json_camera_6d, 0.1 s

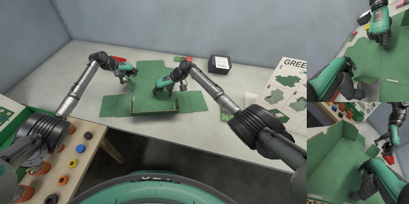R 48 -43 711, 0 56 83, -99 -9 6, 48, tips 15 2 124, 14 86 125, 6 44 73, -10 40 65, -21 39 58. L -135 -126 714, 3 55 83, -74 57 -35, 26, tips 17 -19 106, 16 -76 108, 6 -43 74, -10 -40 66, -22 -39 60. Base. Head 1 51. Camera 570, 0 -58 -81
{"right": {"position": [0.048, -0.043, 0.711], "rotation": [-0.107, 0.825, -0.556, -0.994, -0.091, 0.057], "gripper": 0.048, "thumb": [0.015, 0.002, 0.124], "index": [0.014, 0.086, 0.125], "middle": [0.006, 0.044, 0.073], "ring": [-0.010, 0.040, 0.065], "little": [-0.021, 0.039, 0.058]}, "left": {"position": [-0.135, -0.126, 0.714], "rotation": [0.669, 0.608, -0.427, -0.742, 0.573, -0.347], "gripper": 0.026, "thumb": [0.017, -0.019, 0.106], "index": [0.016, -0.076, 0.108], "middle": [0.006, -0.043, 0.074], "ring": [-0.010, -0.040, 0.066], "little": [-0.022, -0.039, 0.060]}, "base": [0.000, 0.000, 0.000], "head": [0.024, 0.885]}

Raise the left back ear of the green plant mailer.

{"right": {"position": [0.051, -0.033, 0.722], "rotation": [-0.107, 0.818, -0.565, -0.994, -0.091, 0.056], "gripper": 0.048, "thumb": [0.015, 0.004, 0.125], "index": [0.015, 0.090, 0.125], "middle": [0.006, 0.044, 0.073], "ring": [-0.010, 0.040, 0.065], "little": [-0.021, 0.039, 0.058]}, "left": {"position": [-0.096, -0.127, 0.720], "rotation": [0.663, 0.611, -0.433, -0.745, 0.591, -0.307], "gripper": 0.025, "thumb": [0.018, -0.019, 0.105], "index": [0.016, -0.077, 0.108], "middle": [0.006, -0.043, 0.074], "ring": [-0.010, -0.040, 0.066], "little": [-0.022, -0.039, 0.060]}, "base": [0.000, 0.000, 0.000], "head": [0.024, 0.885]}
